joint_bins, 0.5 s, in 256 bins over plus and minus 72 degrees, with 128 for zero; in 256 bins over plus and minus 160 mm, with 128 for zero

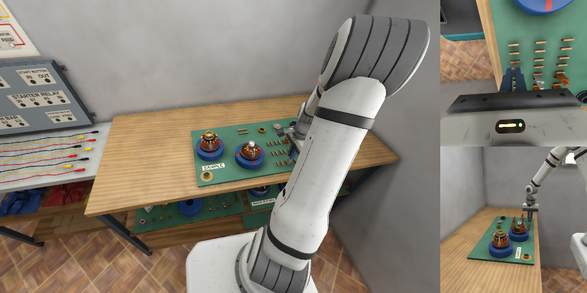R joints 34 24 119 0 37 -125, 434 -249 76, 0 0 -100, 100 2 0, 7. Torso joints 451. Base. Camera 1 137 680, 66 -11 -74, -17 -99 0

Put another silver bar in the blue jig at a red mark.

127 119 125 128 140 142 1 128 128 128 128
